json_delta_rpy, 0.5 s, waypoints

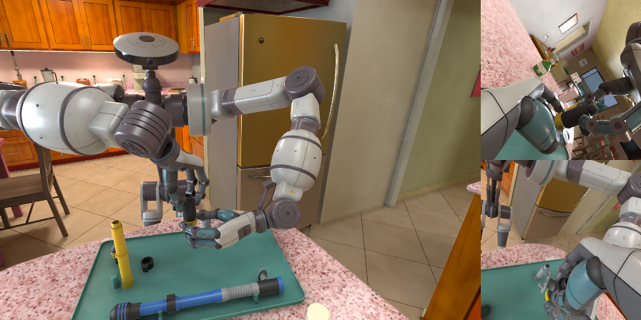R 611 135 232, 0 2 -100, -75 66 1, 22, tips 21 35 153, 29 75 154, 6 79 154. L 617 145 169, -50 -86 -4, -86 49 13, 19, tips 22 -36 152, 32 -84 155, 6 -69 150. Camera 1204 166 585, -91 17 -38, 17 98 2

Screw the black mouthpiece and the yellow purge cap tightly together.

{"right": {"position": {"x": -2.9, "y": 5.2, "z": -0.6}, "rotation": {"roll": 1.5, "pitch": 2.0, "yaw": -45.9}, "grip": 0.06, "thumb": {"thumb_x": 4.0, "thumb_y": 33.9, "thumb_z": -12.0}, "index": {"index_x": -0.5, "index_y": -20.2, "index_z": -8.0}, "middle": {"middle_x": 0.8, "middle_y": -13.3, "middle_z": -5.8}}, "left": {"position": {"x": -1.6, "y": 0.6, "z": 0.2}, "rotation": {"roll": -0.1, "pitch": -0.2, "yaw": 0.0}, "grip": 0.03, "thumb": {"thumb_x": 5.9, "thumb_y": -29.0, "thumb_z": -10.0}, "index": {"index_x": -2.4, "index_y": 29.2, "index_z": -10.2}, "middle": {"middle_x": 0.0, "middle_y": 0.1, "middle_z": 0.0}}}
